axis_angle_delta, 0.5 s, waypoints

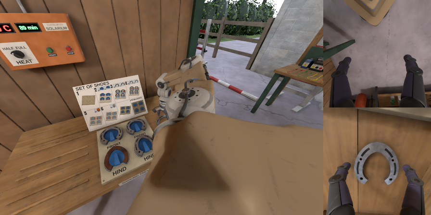R 176 -661 24, 0 0 -100, 74 -67 0, 126, tips 0 -73 146, 0 72 146. L 307 312 97, 0 0 -100, -63 77 0, 126, tips 0 74 147, 0 -73 147. Base. Head -75 39. Camera 40 -85 617, 20 -75 -63, -97 -26 0

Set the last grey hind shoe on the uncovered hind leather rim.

right position: -0.1 0.0 -1.0; rotation: -0.72 -0.69 -0.08 0.2; gripper: 11.9; thumb: 0.0 0.6 0.0; index: 0.0 -0.5 0.0
left position: 0.0 0.0 0.0; thumb: 0.0 0.0 0.0; index: 0.0 0.0 0.0
base: 0.0 0.0 0.0
head: 0.1 0.1
